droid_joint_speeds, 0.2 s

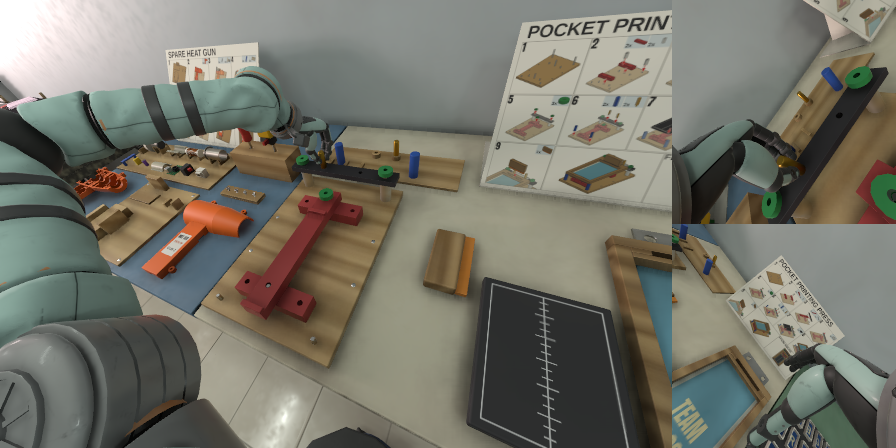R joints 107 91 -62 106 124 -88 51, 538 -273 1085, 0 0 -100, 94 34 0, 81, tips 13 -10 103, 18 89 104, 3 90 105. L joints 127 104 -114 112 91 -54 55, 553 400 952, 8 5 -100, -100 0 -8, 5, tips 13 -30 104, 20 -48 105, 5 -47 104. Torso joints 145. Base. Head 36 35. Camera 196 51 1254, 49 49 -72, 57 -81 -15

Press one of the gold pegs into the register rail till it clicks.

[0.00, 0.01, 0.00, 0.00, 0.00, 0.00, 0.00, 0.00, 0.000, 0.000, 0.000, 0.000, 0.000, 0.000, 0.000, 0.000, 0.000, 0.00, 0.00, 0.00, 0.01, 0.00, -0.01, 0.01, 1.00, -0.010, 0.078, 0.032, 0.008, -0.032, 0.014, 0.000, -0.030, 0.016, 0.000, 0.000, 0.000, 0.00, 0.00, 0.00]
